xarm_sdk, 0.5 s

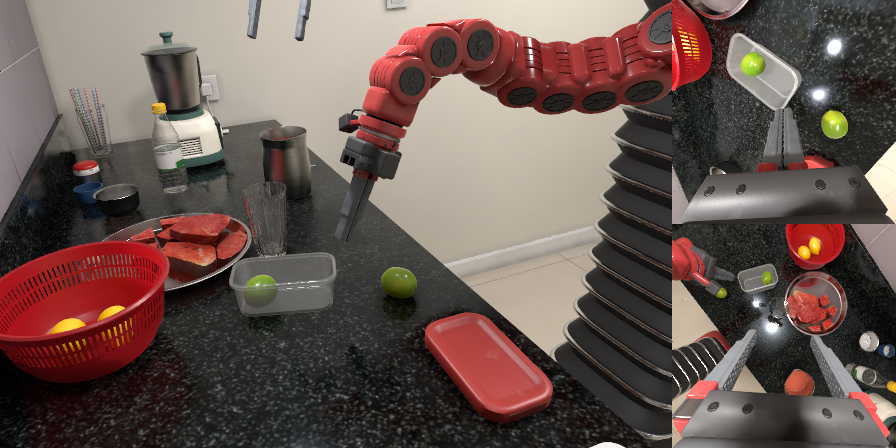R 688 -236 380, 33 29 -90, 75 -66 6, 80. L 684 44 116, 43 7 -90, -85 -29 -43, 0. Camera 917 691 462, -29 -85 -44, -93 35 -6
right.set_servo_cartesian([687.6, -235.8, 380.4, 176.1, -25.5, 50.5])
right.set_gripper_position(850)
left.set_servo_cartesian([683.6, 44.3, 115.7, -154.4, -3.7, -73.1])
left.set_gripper_position(4)

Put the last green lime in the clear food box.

right.set_servo_cartesian([687.4, -235.7, 380.4, 176.0, -25.5, 50.5])
left.set_servo_cartesian([622.0, 63.4, 107.5, -162.1, -9.7, -61.7])
left.set_gripper_position(719)
